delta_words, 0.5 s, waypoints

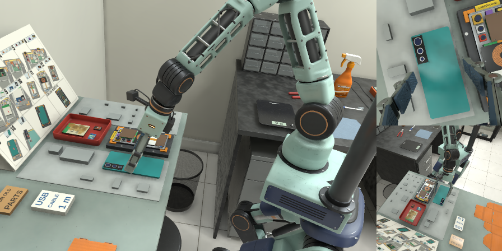R -88 583 707, -34 94 4, 12 0 99, 88. Base. Camera 1444, 6 55 83, 99 -11 0

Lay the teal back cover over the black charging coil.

R left 1 down 13 near 1 tipaway 0 B500500500
